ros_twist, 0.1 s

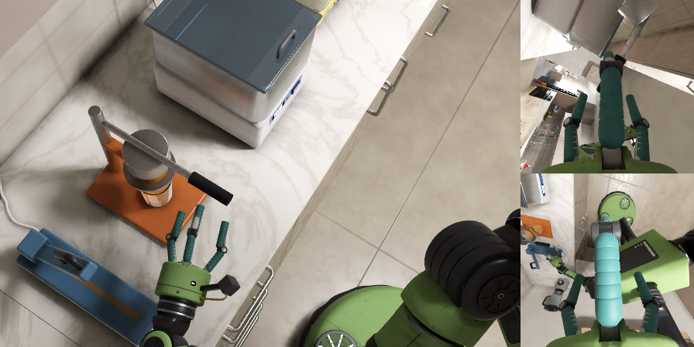R 286 21 662, 0 0 -100, 0 -100 0, 102. L 301 510 225, 90 -43 7, 35 81 47, 77. Camera -33 549 1184, 38 -15 -91, -22 -97 7

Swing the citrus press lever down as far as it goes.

right_twist: {linear: {x: 0.000, y: 0.000, z: 0.000}, angular: {x: 0.00, y: 0.00, z: 0.00}}
right_gripper: {position: 0.102}
left_twist: {linear: {x: -0.058, y: 0.030, z: -0.001}, angular: {x: 0.00, y: 0.00, z: 0.00}}
left_gripper: {position: 0.077}
